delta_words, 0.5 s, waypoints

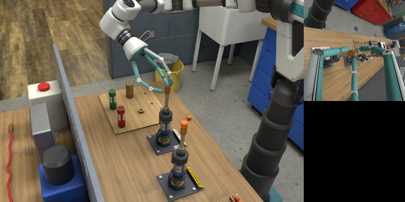R 63 537 811, 65 56 -50, -32 -39 -86, 33, tips 0 -23 199, 20 12 200, -20 12 199. Base. Camera 804, 1 60 80, 100 -2 0

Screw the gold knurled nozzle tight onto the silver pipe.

R right 2 up 2 near 2 tipaway 14 ccw 13 tipleft 33t500501500i499500500m501500500 B500500500
